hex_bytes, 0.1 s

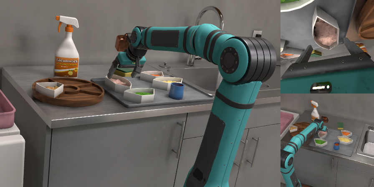R -17 442 1563, -30 83 47, -85 0 -53, 104. Camera 511, 4 31 95, 99 -14 0

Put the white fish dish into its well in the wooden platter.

80680182980D80D8090EF
